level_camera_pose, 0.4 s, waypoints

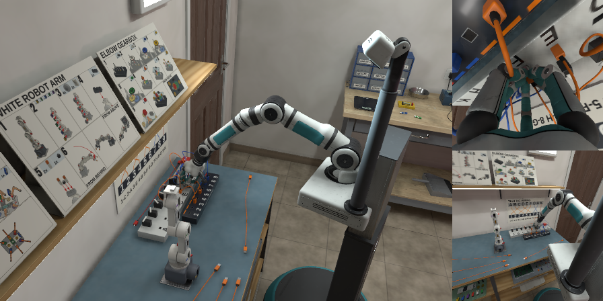R -152 1219 1631, -42 90 13, -86 -44 25, 14, tips 0 -11 144, 10 -3 144, 13 10 146, -13 10 146, -11 -3 143. Base. Camera 1289, 3 53 85, 100 -5 0
R462805658458590513414456525014t500500500i500500500m500500500r500500500l500500500 B500500500

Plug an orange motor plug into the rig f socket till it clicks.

R461806658458590513414456525000t500501499i498500499m492497497r508497497l501501500
